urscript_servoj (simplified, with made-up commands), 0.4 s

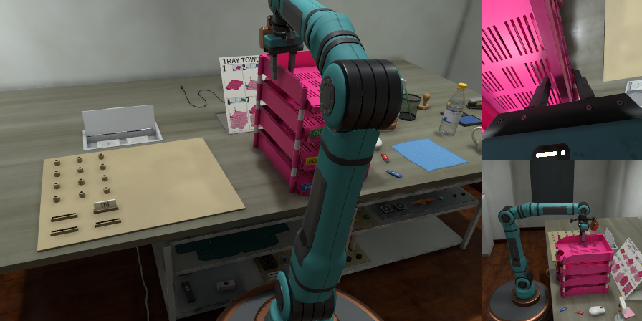R joints 19 -12 99 -4 92 -12, 506 -165 328, -1 -6 -100, 12 99 -6, 46. Camera -483 514 734, 75 -41 -52, -46 -89 4
servoj([0.3263, -0.2035, 1.7276, -0.0631, 1.6044, -0.2045])
rq_move(149)

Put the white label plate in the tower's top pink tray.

servoj([0.2018, -0.2202, 1.6677, -0.0556, 1.7008, 0.0655])
rq_move(182)
